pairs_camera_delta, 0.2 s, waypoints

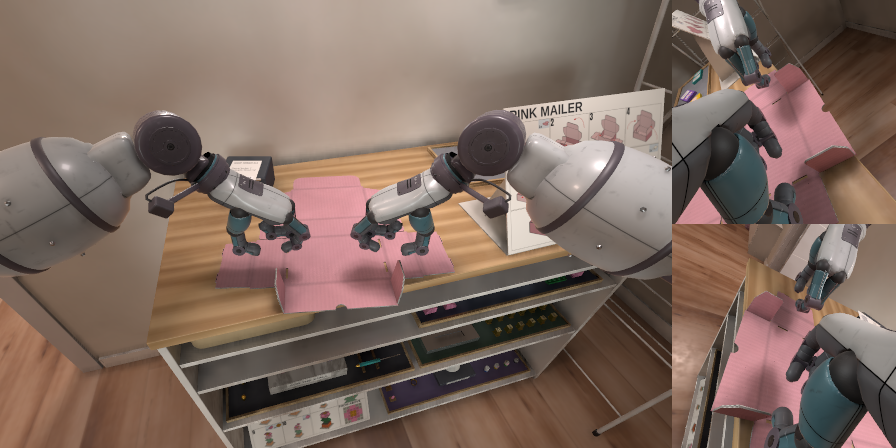R 100 49 605, 0 73 68, -99 -11 11, 20, tips 24 30 133, 25 87 135, 9 54 93. L -119 50 605, -1 73 68, -99 10 -11, 20, tips 24 -30 133, 25 -87 135, 8 -54 93. Base. Head 0 41. Camera 512, 0 -76 -66

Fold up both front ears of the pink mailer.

R: position x=+17 y=+37 z=-3 rotation rx=+0.7 ry=-4.3 rz=-4.2 grip=-1 thumb thumb_x=+0 thumb_y=+0 thumb_z=+0 index index_x=+0 index_y=-2 index_z=+0 middle middle_x=+0 middle_y=+0 middle_z=+0 | L: position x=+13 y=+49 z=-18 rotation rx=+0.0 ry=-0.5 rz=-0.7 grip=-1 thumb thumb_x=+0 thumb_y=+0 thumb_z=+0 index index_x=+0 index_y=+3 index_z=+0 middle middle_x=+0 middle_y=+0 middle_z=+1 | base forward=+0 left=+0 turn_left=+0.1 | head pan=+0.6 tilt=-0.1
